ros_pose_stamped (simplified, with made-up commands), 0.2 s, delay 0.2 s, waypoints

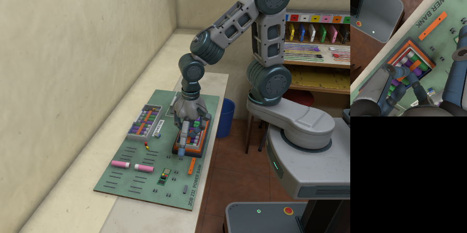R 442 -62 65, 2 -1 -100, 97 -24 2, 0, tips 0 -9 157, 126 0 136, 0 8 157, -20 0 125. Base. Camera 458 687 686, 4 -81 -59, -100 -2 -3
pose: {position: {x: 0.4422, y: -0.0623, z: 0.0646}, orientation: {x: 0.787, y: 0.616, z: 0.005, w: 0.010}}
gripper: {position: 0.0000}
thumb: {thumb_x: 0.0000, thumb_y: -0.0088, thumb_z: 0.1568}
index: {index_x: 0.1262, index_y: 0.0000, index_z: 0.1356}
middle: {middle_x: 0.0000, middle_y: 0.0081, middle_z: 0.1568}
ring: {ring_x: -0.0203, ring_y: 0.0000, ring_z: 0.1249}
base: {forward: 0.0000, left: 0.0000, turn_left: 0.000}

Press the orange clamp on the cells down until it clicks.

pose: {position: {x: 0.4412, y: -0.0641, z: 0.0610}, orientation: {x: 0.788, y: 0.616, z: 0.005, w: 0.010}}
thumb: {thumb_x: 0.0000, thumb_y: -0.0061, thumb_z: 0.1562}
index: {index_x: 0.1261, index_y: 0.0000, index_z: 0.1359}
middle: {middle_x: 0.0000, middle_y: 0.0077, middle_z: 0.1555}
ring: {ring_x: -0.0203, ring_y: 0.0000, ring_z: 0.1252}
